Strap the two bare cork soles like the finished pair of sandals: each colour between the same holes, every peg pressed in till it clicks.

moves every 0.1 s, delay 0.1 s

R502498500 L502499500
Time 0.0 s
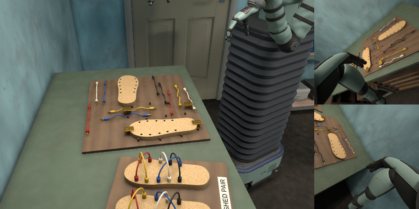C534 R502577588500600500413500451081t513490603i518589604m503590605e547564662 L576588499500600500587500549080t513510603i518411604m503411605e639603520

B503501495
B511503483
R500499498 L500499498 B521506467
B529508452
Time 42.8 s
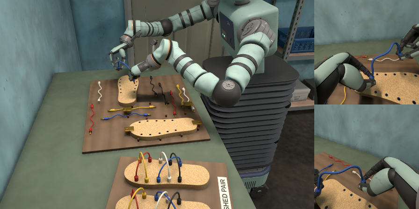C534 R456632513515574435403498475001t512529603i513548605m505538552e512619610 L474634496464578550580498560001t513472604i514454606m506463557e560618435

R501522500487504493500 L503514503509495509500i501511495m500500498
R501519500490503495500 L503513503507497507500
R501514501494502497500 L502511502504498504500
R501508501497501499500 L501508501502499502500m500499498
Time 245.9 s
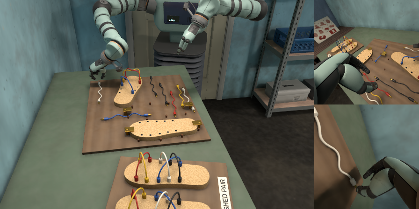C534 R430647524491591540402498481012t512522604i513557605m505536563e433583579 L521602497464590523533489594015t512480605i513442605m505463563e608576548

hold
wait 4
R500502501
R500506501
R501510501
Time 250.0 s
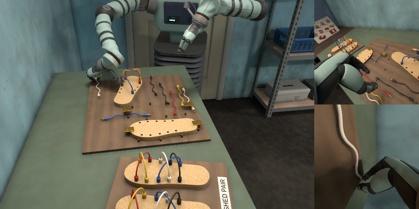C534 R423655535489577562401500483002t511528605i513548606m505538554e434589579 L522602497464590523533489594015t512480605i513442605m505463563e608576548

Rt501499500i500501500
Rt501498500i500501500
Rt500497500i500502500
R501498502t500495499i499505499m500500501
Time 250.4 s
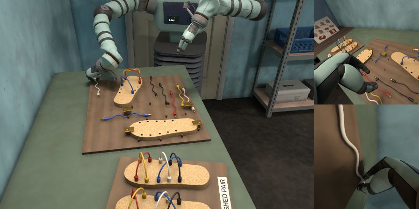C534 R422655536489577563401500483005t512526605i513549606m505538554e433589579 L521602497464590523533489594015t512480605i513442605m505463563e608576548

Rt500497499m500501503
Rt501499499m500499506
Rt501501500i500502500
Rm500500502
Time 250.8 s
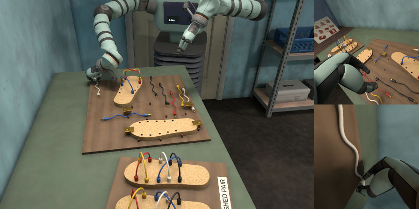C534 R422655536489577563401500483010t512523604i513554605m505537559e433589579 L521602497464590523533489594015t512480605i513442605m505463563e608576548

Rm500500502
hold
R500499502t500504500i500498500m500500503
Rt500506500i500496500
Rt500506500i500496500
Rt500506500i500495500
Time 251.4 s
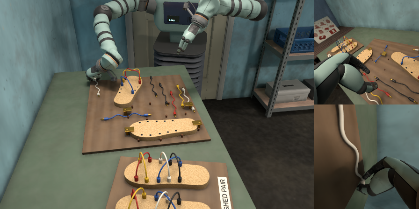C534 R422655536489577563401500483004t512527605i513552605m506537563e433589579 L521602497464590523533489594015t512480605i513442605m505463563e608576548

Ri500495500
Rt500504499i500498499
Rt501508497i501493497m500500498
Rt502513495i502489496m500500497
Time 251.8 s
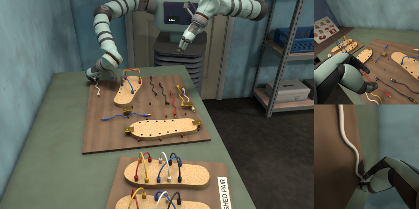C534 R422655536489577563401500483001t512530605i513550606m506537563e433589579 L521602497464590523533489594015t512480605i513442605m505463563e608576548

Ri502488496
Rt501512496m500500497
hold
Rt501508497i502491497m500500497
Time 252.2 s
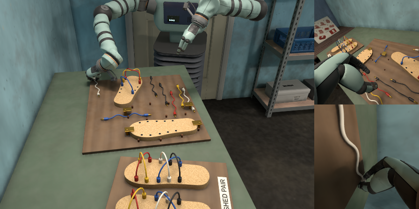C534 R422655536489577563401500483000t513531604i513550605m506537559e433589579 L521602497464590523533489594015t512480605i513442605m505463563e608576548

R501497501t501505498i501495498
R501494501m500500497
R501492501
R501490502
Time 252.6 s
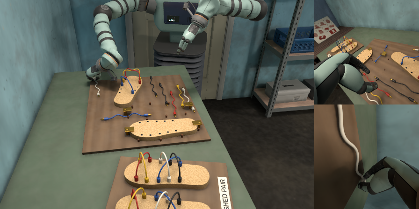C534 R422654536489577563401500483001t513530604i513550605m506537556e433588579 L521602497464590523533489594015t512480605i513442605m505463563e608576548

R500488502
R501485501
R502482500
R502478499499499500500
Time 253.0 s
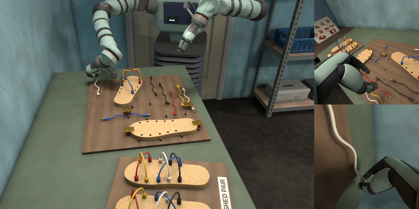C534 R422649536489577562401500483001t513531604i513550605m506537555e432584580 L521602497464590523533489594015t512480605i513442605m505463563e608576548

R502475497498497499500
R503473496497494499500
R503471496496491499500e495483506
R503471496494488498500e491482510
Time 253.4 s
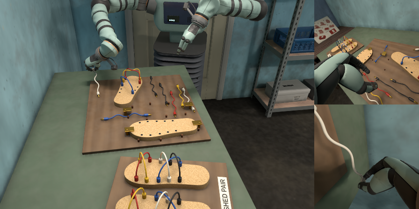C534 R423638534486580558403500476001t513531604i513550605m506537555e430575582 L521602497464590523533489594015t512480605i513442605m505463563e608576548

R503472496493486497500i501494499e488486512
R504471496492485496500t501507498i501492498e486490514
R504471496492485496500t501508498i501491497m500500499e486494514
R503471496493485496500t501510497i501490496m500500498
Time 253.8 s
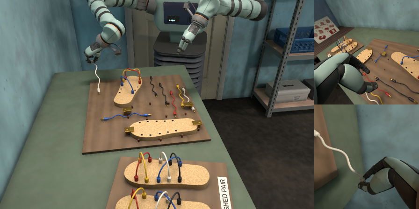C534 R424626531478587545410501455000t513531604i513550605m506537555e423569589 L521602497464590523533489594015t512480605i513442605m505463563e608576548

R503472496493484495500t501511497i502489496
R503472495493484494500t501512496i502489496
R503472495494485494500m500501499e489502513
R504473496494485494500
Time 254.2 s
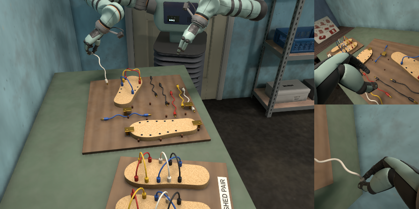C534 R425614528477593530424502435000t513531604i514549605m506537553e417568597 L521602497464590523533489594015t512480605i513442605m505463563e608576548

R504474496494484494500
R506476494495484493500
R510480492495485493500
R514485491495485493500
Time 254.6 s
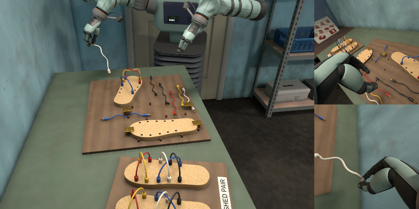C534 R428604524480597517442502418000t513531604i514549605m506538553e413568602 L521602498464590523533489594015t512480605i513442605m505463563e608576548

R517490490496484492500 L499499501
R519493488497484492500 L493498502
R521495487497485491500 L485498504
R522496487497485491500 L476499506
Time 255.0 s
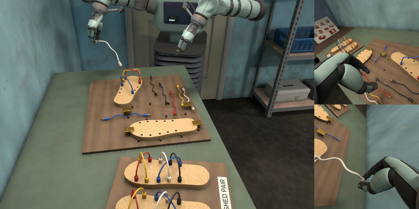C534 R436600518489599507464503407000t513531604i514549605m506538553e413570602 L519602498464590523533489594015t512480605i513442605m505463563e605576547

R523497487497484491500 L468499508
R522497487498484491500 L464498509
R521497487499485492500 L464498508
R520497488499487492500 L464498508
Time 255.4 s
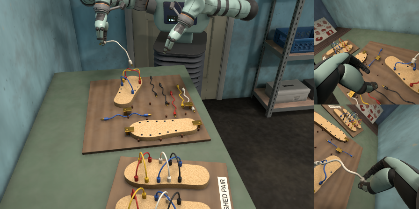C534 R446600512501600504488504401000t513531604i514549605m506538553e415573597 L504602501464590523533489594015t512480605i513442605m505463563e591575546

R519497490500488493500 L465499508
R515497492500490495500 L466498508
R511498495500494496500 L469498508
R506498498500497497500 L477498507
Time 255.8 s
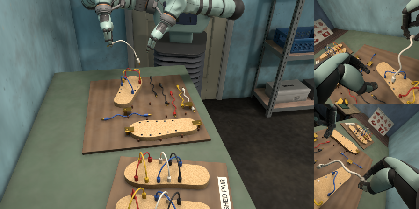C534 R453599507510599505505504400000t513531604i514549605m506538553e418576593 L488602503464590524533488594015t512480605i513442605m505463563e577574547

R504498499500498499500 L485498505
L494498503
R502498501
L502498501500500500500
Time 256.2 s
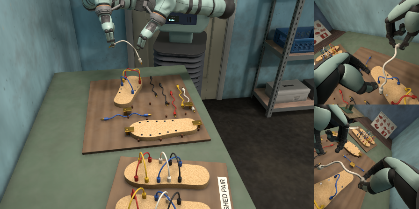C534 R454599506512599505508504400000t513531604i514549605m506538553e419576593 L482602505464590523533489594015t512480605i513442605m505463563e573574548

hold
hold
L501499502
hold
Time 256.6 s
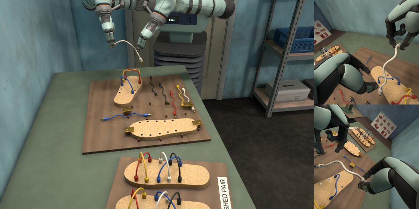C534 R454599506512599505508504400000t513531604i514549605m506538553e418576593 L482602505464590523533489594015t512480605i513442605m505463563e572574548

hold
R502498501
hold
hold
L502503503500499499500
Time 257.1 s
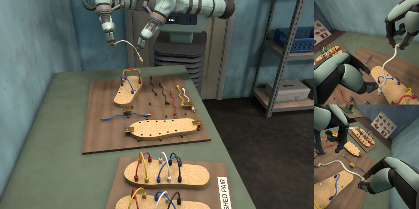C534 R454599506512599505508504400000t513531604i514549605m506538553e419576593 L482602505464590523533489594015t512480605i513442605m505463563e573574548

L503508504501498498500
L504515506502497497500
L504520508502496496500
L502520509502497496500
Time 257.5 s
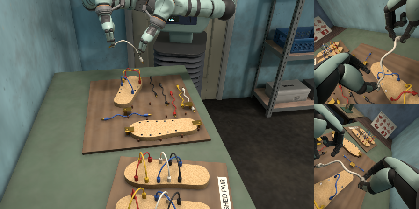C534 R454599506512599505508504400000t513531604i514549605m506538553e419576593 L483609507467591524528485595015t512480605i513442605m505463563e573576548

L500518508502498497500t500497500i500503500
L499513506t500495499i500504499m500500499
L500507503t500497500i500502500
L501502502t500496499i500504499
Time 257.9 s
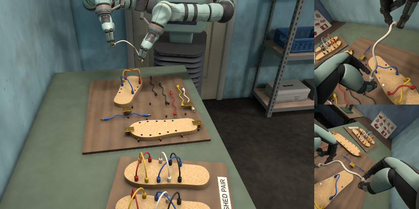C534 R454599506512599505508504400000t513531604i514549605m506538553e419576593 L482616509470592525526482595010t513477604i513444605m506463562e572578548

R502498502 Lt500500501i500500501
Lt500501500m500500501
L501498501i500499500
Rt502512496i502488496
hold
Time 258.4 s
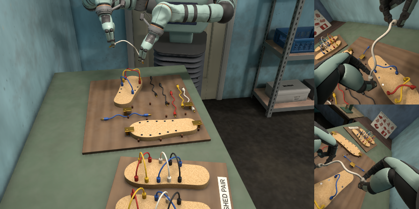C534 R454599507512599505508504400000t513531604i514549605m506538553e418576593 L482616509470592525526482595010t513477604i513445605m506463563e572578548

Rt502513495i502487495 Lt500497500i500503500
Lt500495500i500504500
Li500504500
Lt500496500i500505500
